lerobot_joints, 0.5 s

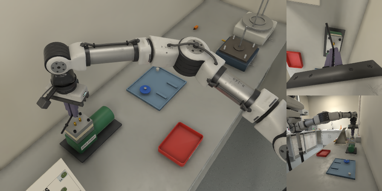R joints 11 103 -91 61 102 -96 -57, 842 221 188, -1 0 -100, 95 31 -1, 4. Torso joints 607. Base. Camera 379 533 866, 36 -55 -75, -82 -57 3
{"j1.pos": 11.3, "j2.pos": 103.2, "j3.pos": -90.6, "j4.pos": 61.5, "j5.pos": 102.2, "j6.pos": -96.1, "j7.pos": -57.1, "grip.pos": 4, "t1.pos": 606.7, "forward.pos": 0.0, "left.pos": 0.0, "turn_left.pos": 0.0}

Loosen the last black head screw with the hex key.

{"j1.pos": 14.5, "j2.pos": 105.7, "j3.pos": -93.3, "j4.pos": 65.7, "j5.pos": 105.9, "j6.pos": -93.9, "j7.pos": 8.6, "grip.pos": 0, "t1.pos": 606.9, "forward.pos": 0.1, "left.pos": 0.0, "turn_left.pos": 0.0}
